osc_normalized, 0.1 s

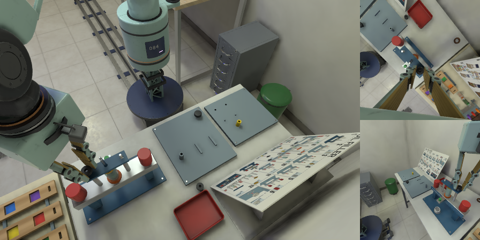R 840 -525 259, 0 0 -100, 64 -77 0, 26. Base. Camera 1126 -412 764, -48 28 -83, 51 86 0

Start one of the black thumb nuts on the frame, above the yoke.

[0.000, 0.000, -0.013, 0.000, 0.000, 0.000, 0.79, 0.000, 0.000, 0.000]
